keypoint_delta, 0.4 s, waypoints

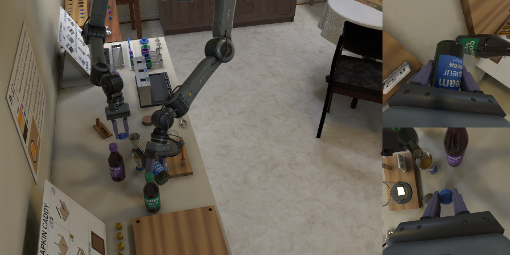R -308 1141 1388, 13 90 -42, -97 3 -24, 31. L -171 1186 1207, -18 81 -55, -49 -56 -67, 61. Base. Camera 1251, -2 62 78, 100 3 0

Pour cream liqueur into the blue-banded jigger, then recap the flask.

R500500500490500497511499502 L493490508526498496511476459 B500500500
